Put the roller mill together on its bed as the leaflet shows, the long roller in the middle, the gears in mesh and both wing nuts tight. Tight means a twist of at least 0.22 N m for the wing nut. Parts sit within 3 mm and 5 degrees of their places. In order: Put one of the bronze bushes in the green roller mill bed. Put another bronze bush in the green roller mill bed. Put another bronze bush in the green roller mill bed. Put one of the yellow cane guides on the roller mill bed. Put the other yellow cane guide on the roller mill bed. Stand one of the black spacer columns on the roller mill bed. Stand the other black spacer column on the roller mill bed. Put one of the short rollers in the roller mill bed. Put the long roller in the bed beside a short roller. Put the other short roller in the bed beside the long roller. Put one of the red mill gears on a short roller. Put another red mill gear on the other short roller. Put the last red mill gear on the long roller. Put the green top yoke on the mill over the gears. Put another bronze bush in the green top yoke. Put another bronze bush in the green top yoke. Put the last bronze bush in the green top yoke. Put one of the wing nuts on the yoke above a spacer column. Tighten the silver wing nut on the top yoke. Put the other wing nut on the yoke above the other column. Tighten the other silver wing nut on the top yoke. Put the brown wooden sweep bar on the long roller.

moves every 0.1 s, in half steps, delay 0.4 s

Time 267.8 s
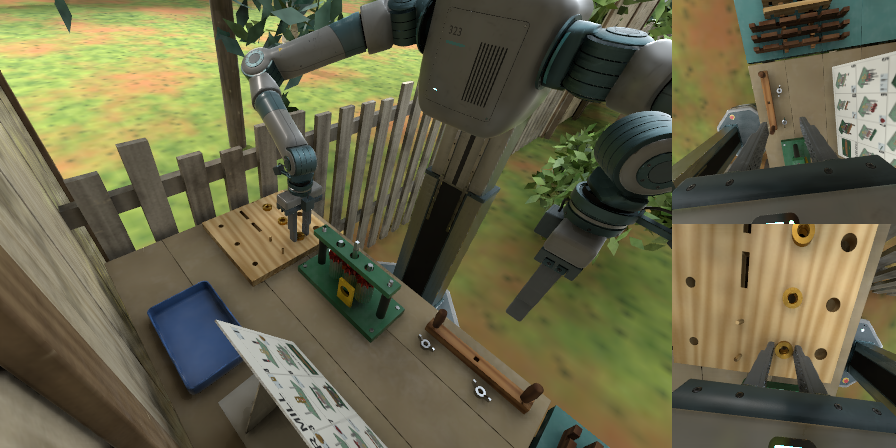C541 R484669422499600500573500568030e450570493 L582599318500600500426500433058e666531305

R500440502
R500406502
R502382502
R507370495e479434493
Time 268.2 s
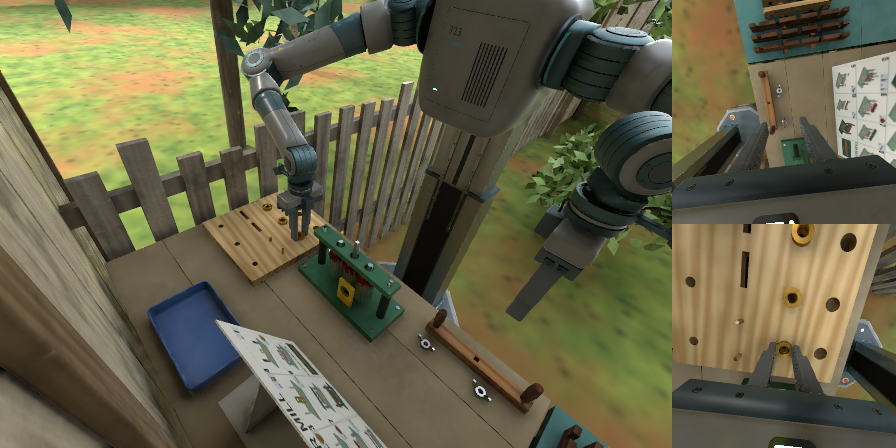C541 R484668422500600500574500568030e450570493 L582599318500600500426500433058e666531305

R516370486e480434480
R532384466e486444448
R551404444
R568432421
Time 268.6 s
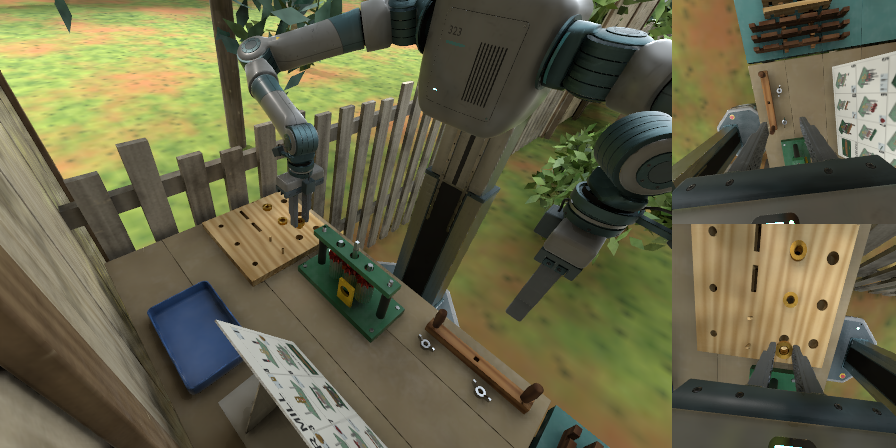C541 R484648421500600499574501568030e447560495 L582599318500600500426500433058e666531305

R577454409
R584470401
R584476401
R582482405498500500500
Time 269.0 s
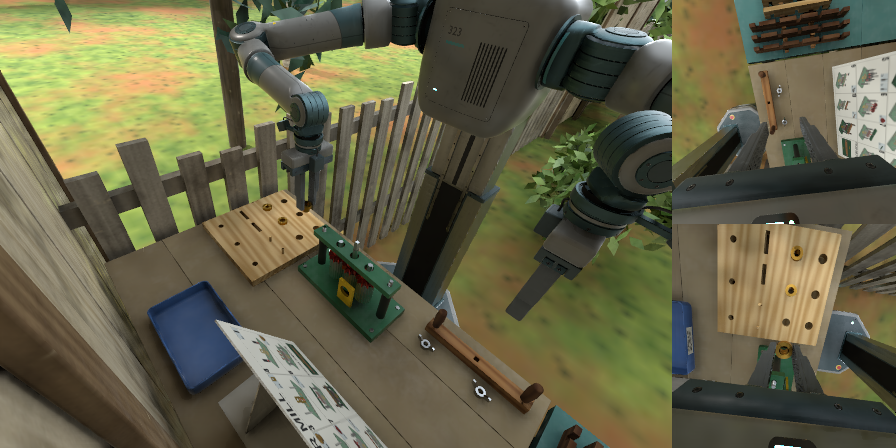C541 R492630412500600500574500568030e445552482 L582599318500600500426500433058e666531305

R575490414e546502389
R551508442 L500496504
R528524471
R507524495
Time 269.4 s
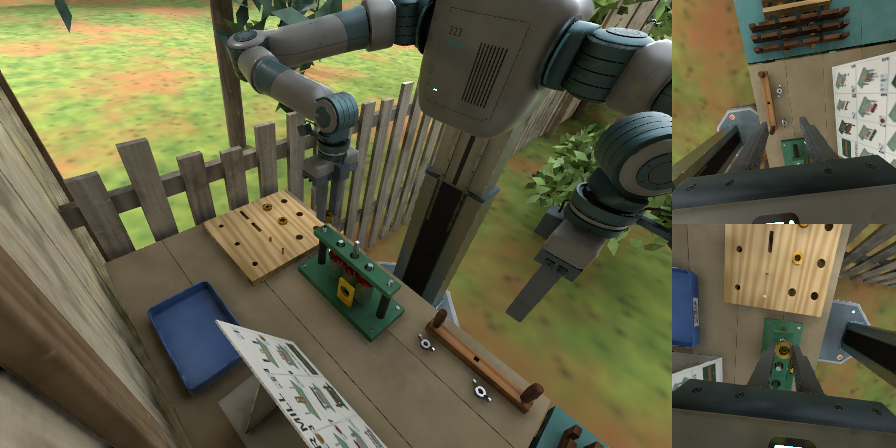C541 R505626396500600501573500568030e449553463 L582599318500600500426500433058e666531305

hold
R500502504
hold
hold
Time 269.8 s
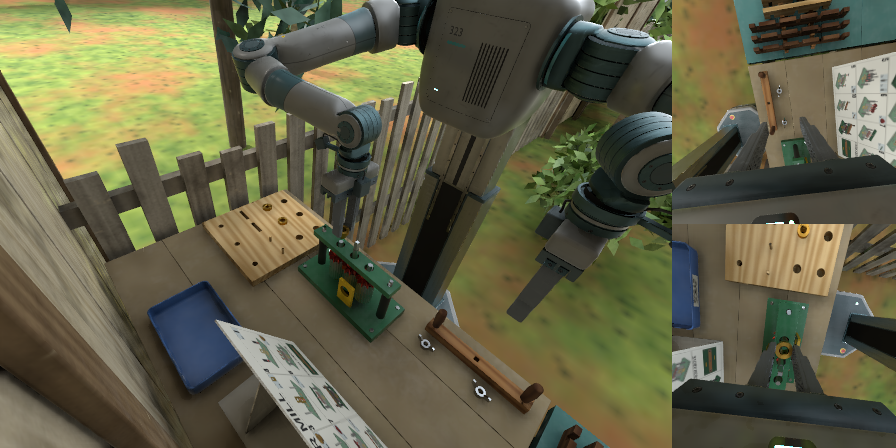C541 R513629386500600500574500568030e456555448 L582599318500600500426500433058e666531305

hold
R500502504
R500506504
R500510504
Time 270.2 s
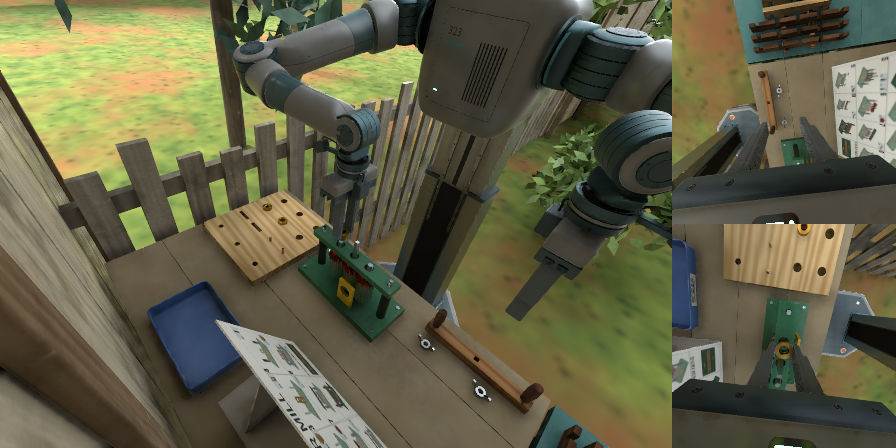C541 R513629386500600500574500568030e456555449 L582599318500600500426500433058e666531305

R500512504
R500512504
R502512502
R502512502
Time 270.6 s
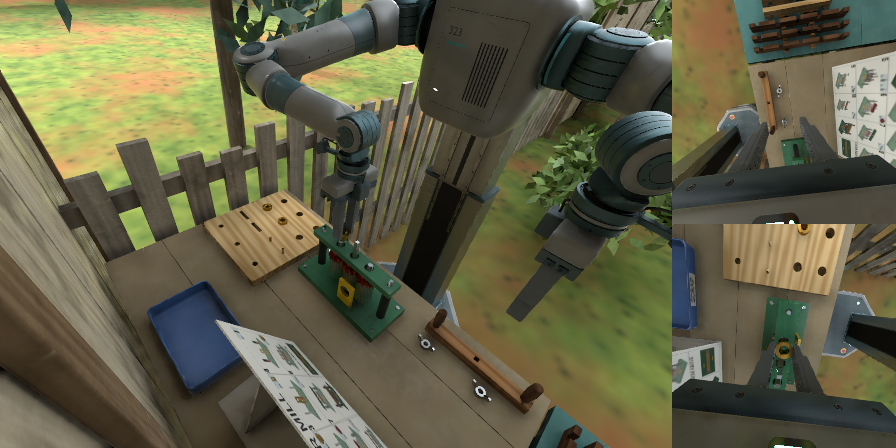C541 R513631386500600500574500568030e456556449 L582599318500600500426500433058e666531305

R502512502
R500512504
R500512504
R500512504
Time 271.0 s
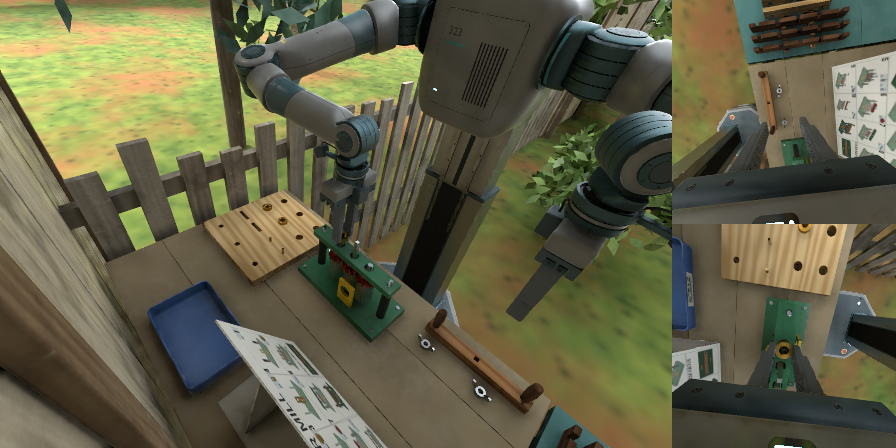C541 R513633386500600500574500568030e457557449 L582599318500600500426500433058e666531305

R502510504
R502510502
R502512502
R502512502
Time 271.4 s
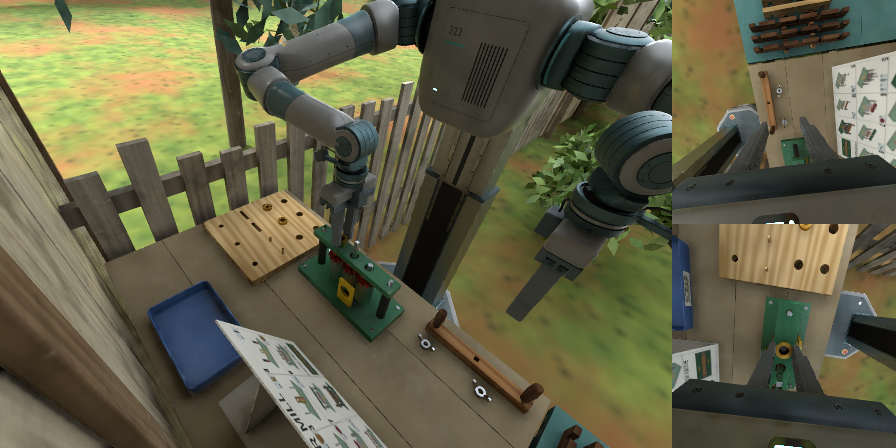C541 R513635386500600500574500568030e457559449 L582599318500600500426500433058e666531305

hold
R502502502
hold
hold
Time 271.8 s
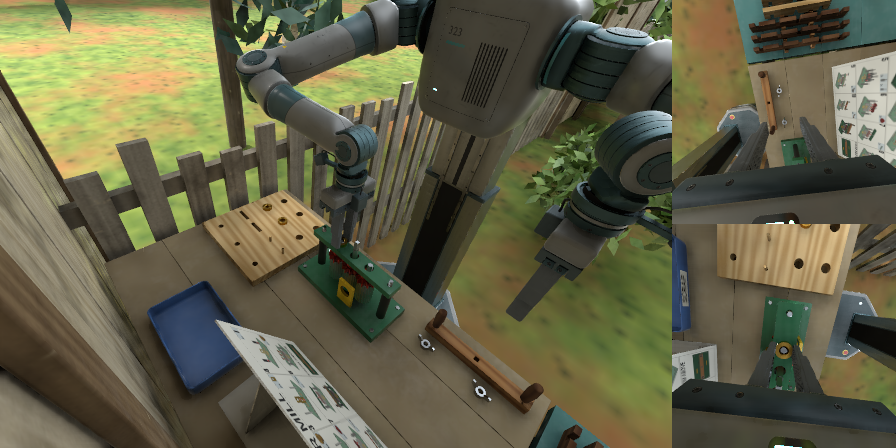C541 R513638386500600500574500568030e457560449 L582599318500600500426500433058e666531305

R500500502500500500515
hold
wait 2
R500484504
R499456506
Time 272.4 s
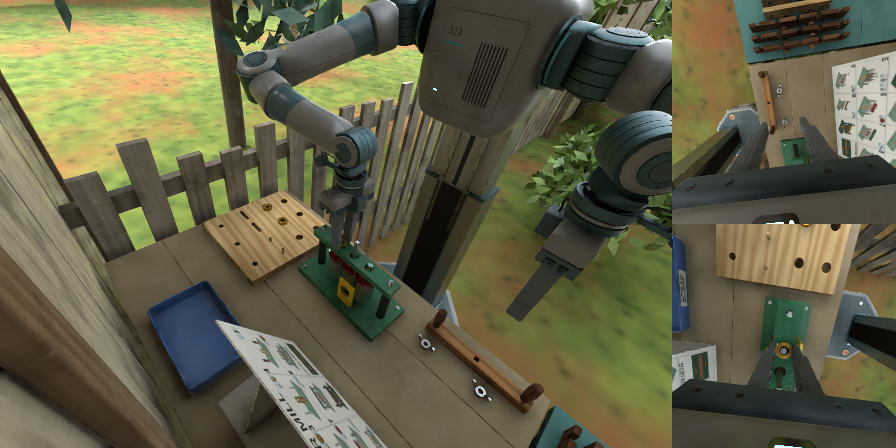C541 R513639386500600500574500568045e458561449 L582599318500600500426500433058e666531305

R483444522500500500510
R460452552500500500500
R434476579
R422500595
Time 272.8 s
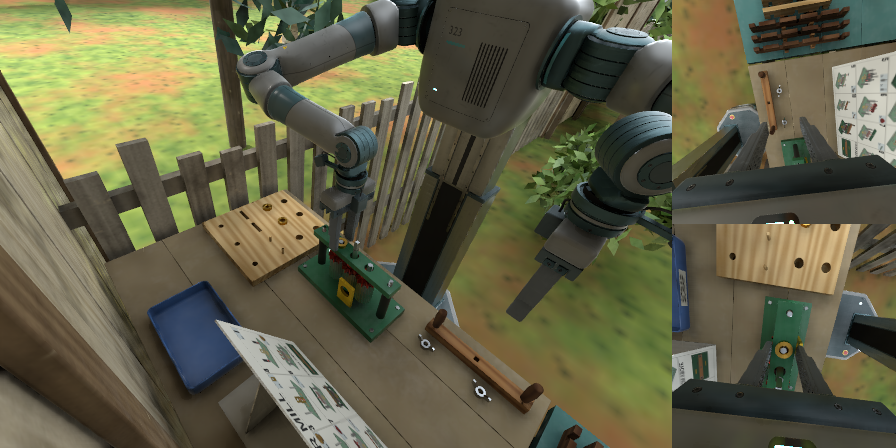C541 R513636386500600500574500568045e457559449 L582599318500600500426500433058e666531305

R415518601
R415526603e469492627
R415526601e474488630
R417526601e483488629
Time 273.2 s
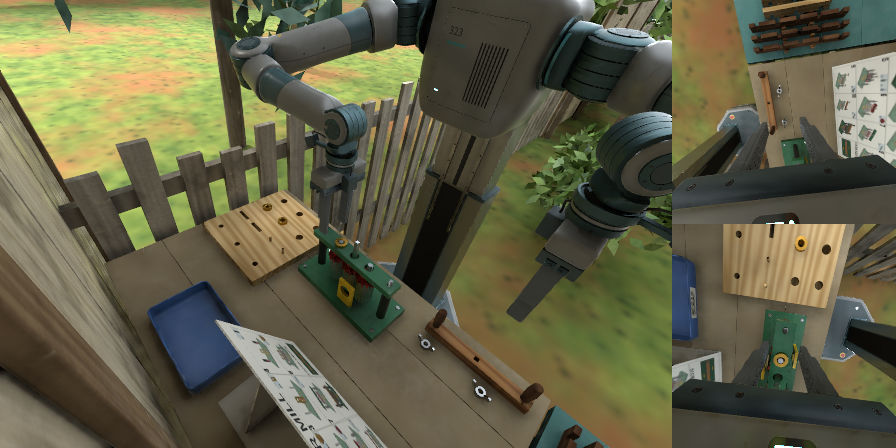C541 R503630397500600500574501568055e450555463 L582599318500600500426500433058e666531305

R417528601e491492630
R418530599e497490625
R423540591e503490611
R432556583
